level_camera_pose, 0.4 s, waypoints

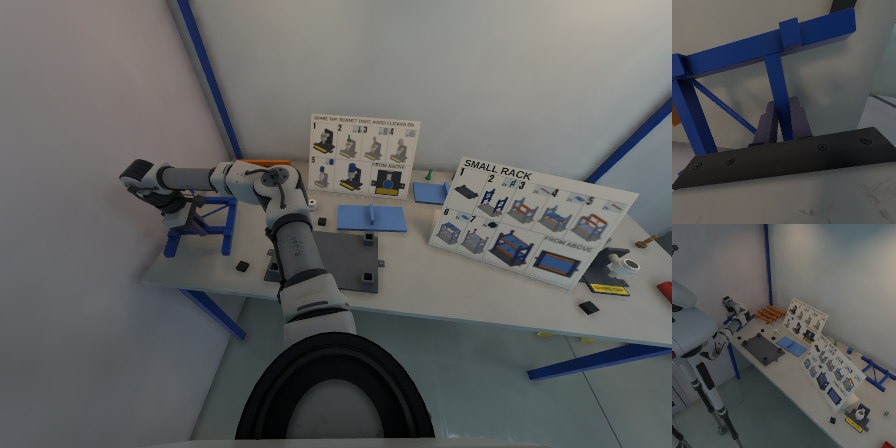R -420 542 457, 15 98 11, 15 9 -98, 18. Base. Head 0 49. Camera 638, 0 75 66, 100 0 0
R395636364515598511515509402018 B500500500 E500500

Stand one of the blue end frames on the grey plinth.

R411622363470590533535542416000
